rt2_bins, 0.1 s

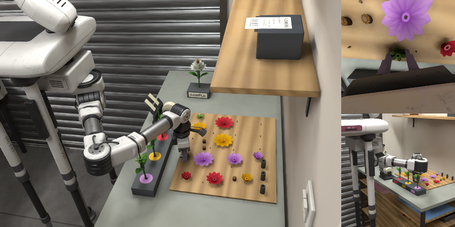R 620 -17 25, 0 0 -100, 31 -95 0, 37. Base. Camera 910 -976 997, -26 76 -60, 96 25 -10

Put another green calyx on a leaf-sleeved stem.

0 128 128 130 128 128 128 174 128 128 128
